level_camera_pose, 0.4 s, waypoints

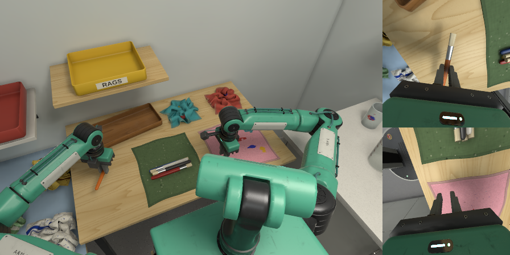R 138 835 603, -1 100 0, -38 -1 92, 21. L -339 849 538, 0 100 -1, 99 0 -13, 12. Base. Camera 921, 0 74 67, 100 -1 0
R534709401499600500462499592021 L415712385500600499599500487012 B500500500

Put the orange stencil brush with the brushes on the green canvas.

R535709401 L437710387500600500583500444000
